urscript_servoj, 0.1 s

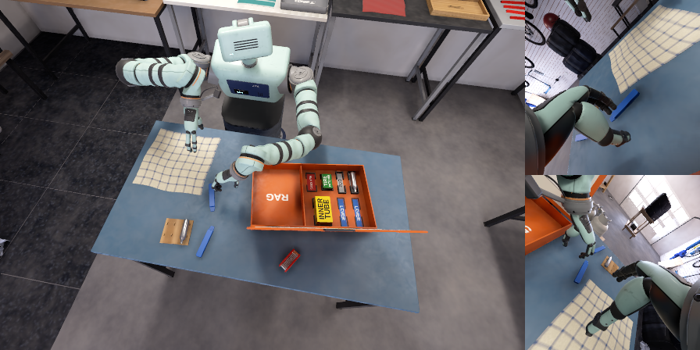R joints 131 64 -67 109 -135 116 -146, 557 -101 190, 0 0 -100, 100 0 0, 81, tips 13 -10 103, 18 89 104, 3 90 105. L joints 105 38 -44 66 120 -98 5, 668 21 80, 1 4 -100, -28 96 3, 44, tips 13 -11 105, 17 -67 105, 3 -68 105. Torso joints 72. Base. Camera 1045 197 879, -49 -7 -87, -17 99 2
servoj([2.2789, 1.1196, -1.1634, 1.8951, -2.3546, 2.0315, -2.5418]) # right
rq_move(0) # right
set_thumb([0.013, -0.010, 0.103]) # right
set_index([0.018, 0.089, 0.104]) # right
set_middle([0.003, 0.090, 0.105]) # right
servoj([1.8337, 0.6549, -0.7716, 1.1604, 2.0867, -1.7170, 0.0956]) # left
rq_move(117) # left
set_thumb([0.013, -0.011, 0.105]) # left
set_index([0.017, -0.067, 0.105]) # left
set_middle([0.003, -0.068, 0.105]) # left
set_torso([0.072])
set_base([0.000, 0.000, 0.0000])

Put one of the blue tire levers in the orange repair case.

servoj([1.8722, 0.5110, -0.7804, 0.9933, 1.9982, -1.6361, 0.0397]) # left
rq_move(116) # left
set_base([0.000, 0.000, 0.0002])
